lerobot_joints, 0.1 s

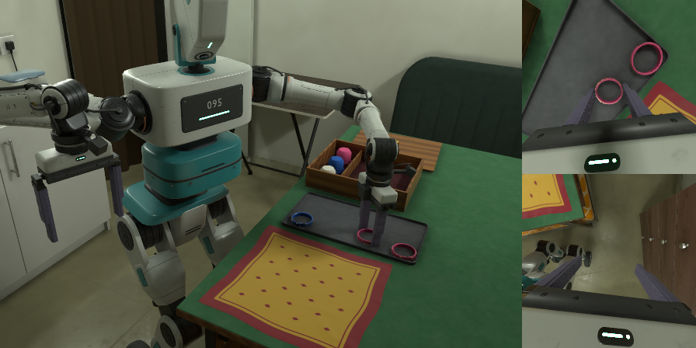R joints 40 108 -18 122 115 -102 26, 277 -426 228, 0 0 -100, 0 -100 0, 128. L joints 80 44 -86 87 -97 87 -74, 517 252 18, 0 0 -100, 89 -45 0, 64. Torso joints 291. Base. Camera 1089 -714 766, -64 61 -47, 68 74 3
{"right_j1.pos": 40.1, "right_j2.pos": 108.0, "right_j3.pos": -17.7, "right_j4.pos": 122.4, "right_j5.pos": 114.8, "right_j6.pos": -101.8, "right_j7.pos": 26.0, "right_grip.pos": 100, "left_j1.pos": 79.7, "left_j2.pos": 43.9, "left_j3.pos": -85.5, "left_j4.pos": 87.0, "left_j5.pos": -97.1, "left_j6.pos": 86.7, "left_j7.pos": -73.6, "left_grip.pos": 50, "t1.pos": 291.4, "forward.pos": 0.0, "left.pos": 0.0, "turn_left.pos": 0.0}

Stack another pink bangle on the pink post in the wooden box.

{"right_j1.pos": 40.1, "right_j2.pos": 108.1, "right_j3.pos": -17.7, "right_j4.pos": 122.4, "right_j5.pos": 114.8, "right_j6.pos": -101.8, "right_j7.pos": 26.0, "right_grip.pos": 100, "left_j1.pos": 82.2, "left_j2.pos": 44.3, "left_j3.pos": -84.3, "left_j4.pos": 87.8, "left_j5.pos": -95.5, "left_j6.pos": 89.8, "left_j7.pos": -73.3, "left_grip.pos": 47, "t1.pos": 291.5, "forward.pos": 0.0, "left.pos": 0.0, "turn_left.pos": 0.0}
